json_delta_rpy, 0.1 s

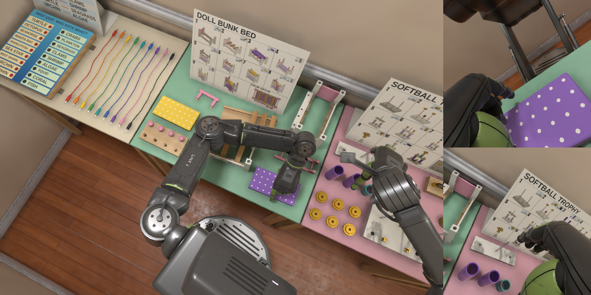R 477 -131 1090, 0 0 -100, 100 0 0, 96, tips 15 -12 123, 21 106 124, 4 106 125, -13 107 122, -28 104 102. L 377 22 800, 0 0 -100, 97 23 0, 68, tips 15 10 124, 15 -103 125, 7 -44 74, -10 -40 66, -21 -39 60. Base. Camera 108 64 1829, 24 19 -95, 59 -80 -1

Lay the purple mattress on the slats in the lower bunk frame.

{"left": {"position": {"x": -0.1, "y": 0.8, "z": -6.4}}}
